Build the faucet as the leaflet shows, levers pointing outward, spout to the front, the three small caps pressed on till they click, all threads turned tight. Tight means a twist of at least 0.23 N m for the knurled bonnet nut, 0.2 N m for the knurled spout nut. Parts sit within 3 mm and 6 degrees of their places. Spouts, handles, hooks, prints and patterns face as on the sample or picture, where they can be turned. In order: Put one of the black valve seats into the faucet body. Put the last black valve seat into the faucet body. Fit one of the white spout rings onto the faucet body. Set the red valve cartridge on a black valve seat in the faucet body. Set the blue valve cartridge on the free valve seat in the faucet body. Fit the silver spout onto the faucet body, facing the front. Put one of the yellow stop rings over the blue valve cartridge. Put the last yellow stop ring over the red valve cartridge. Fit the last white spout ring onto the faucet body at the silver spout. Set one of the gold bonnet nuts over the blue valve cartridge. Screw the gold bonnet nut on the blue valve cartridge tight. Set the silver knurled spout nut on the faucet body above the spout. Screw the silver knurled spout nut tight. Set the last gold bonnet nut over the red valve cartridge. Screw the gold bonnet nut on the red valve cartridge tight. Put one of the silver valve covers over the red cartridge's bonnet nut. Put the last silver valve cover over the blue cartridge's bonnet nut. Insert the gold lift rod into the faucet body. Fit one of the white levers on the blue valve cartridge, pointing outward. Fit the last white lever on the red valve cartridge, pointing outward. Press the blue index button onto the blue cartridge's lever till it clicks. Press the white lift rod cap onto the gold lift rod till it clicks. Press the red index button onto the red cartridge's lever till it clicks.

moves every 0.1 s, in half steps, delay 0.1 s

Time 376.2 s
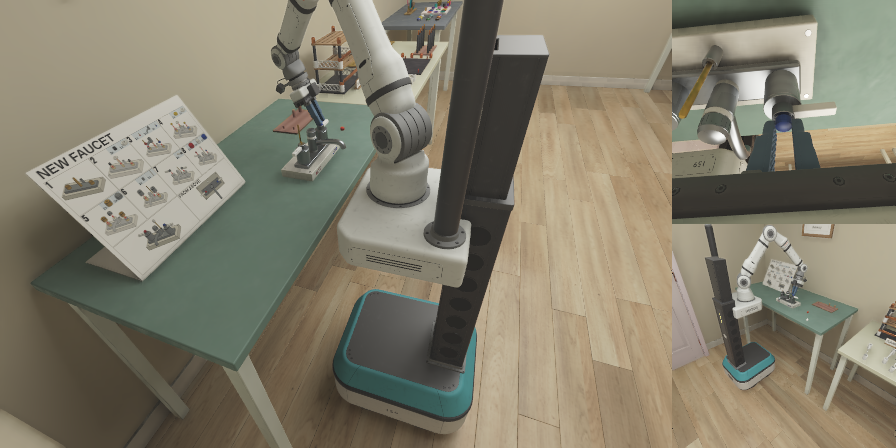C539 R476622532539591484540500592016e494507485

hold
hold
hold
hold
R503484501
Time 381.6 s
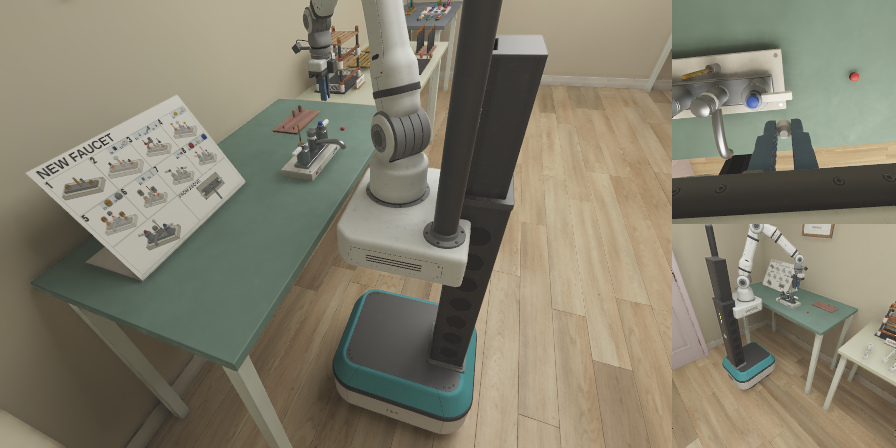C539 R481606542501600500540500592014e513495469

R420496429499500503500
R426508434
R438518445
R460526465
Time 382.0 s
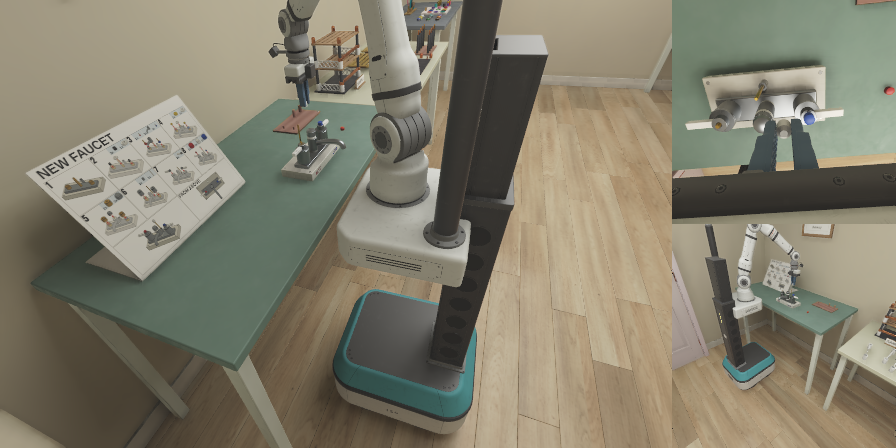C539 R463604526500600500540500592014e510494462

R481528482
R494518496
hold
R500500500
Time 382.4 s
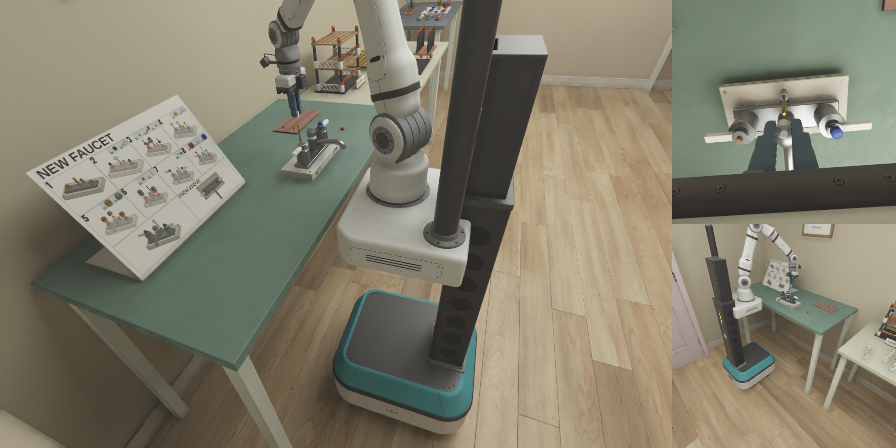C539 R457609521500600500540500592014e507495463

hold
R500502500
R500516500
R501530502
R501534502
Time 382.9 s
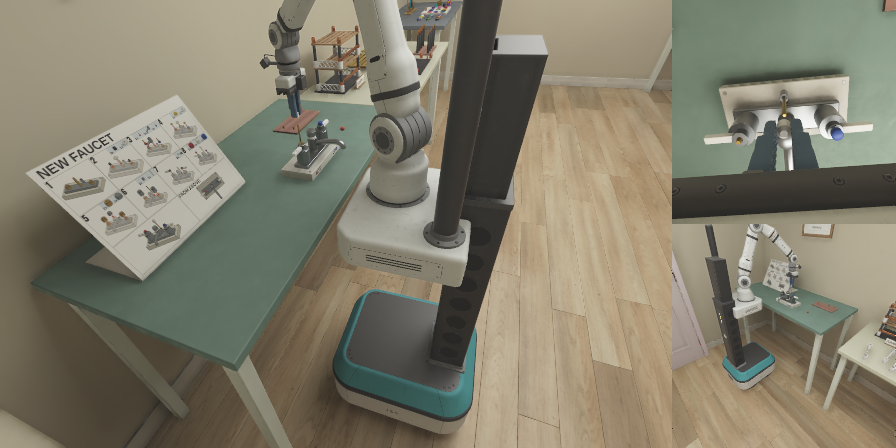C539 R457610521500600500540500592014e506495464

R500528500
R500524500
R500524500
R500524500
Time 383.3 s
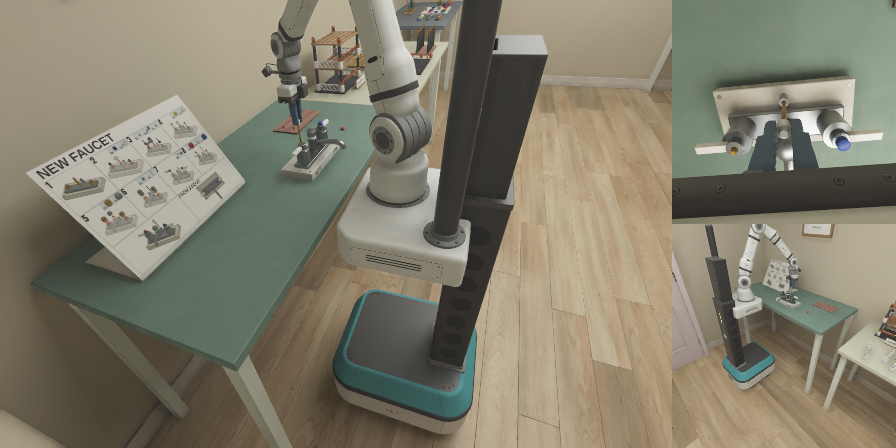C539 R457617521500600500540500592014e504497467

R500520500
R502518499
hold
hold
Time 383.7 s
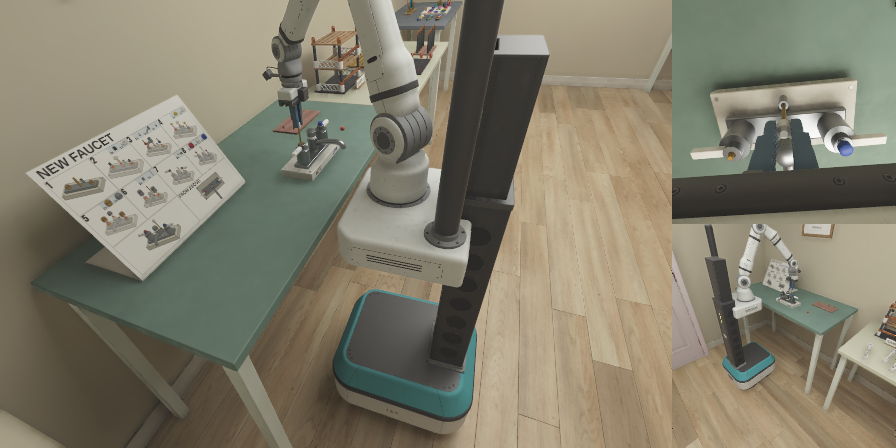C539 R457618521499600500540500592014e503497468

hold
R499510498
R499502498499500498512
R500500500
hold
